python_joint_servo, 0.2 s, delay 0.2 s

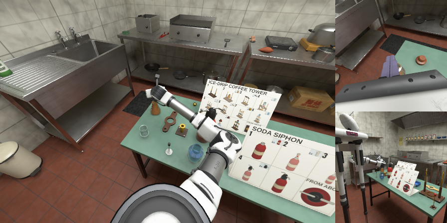R joints 54 69 -83 102 -145 54 43, 929 2 973, 83 14 -54, 18 -98 1, 0. Torso joints 682. Base. Head -7 46. Camera 250 -10 1475, 69 -8 -72, -12 -99 0
arm.servo_j([0.949, 1.212, -1.450, 1.773, -2.530, 0.945, 0.746])
arm.gripper.move(0.000)
torso.move(0.682)
base.move(0.000, 0.000, 0.000)
head.move(-0.122, 0.799)

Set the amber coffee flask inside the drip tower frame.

arm.servo_j([0.965, 1.189, -1.466, 1.785, -2.555, 0.937, 0.748])
arm.gripper.move(0.040)
head.move(-0.124, 0.798)
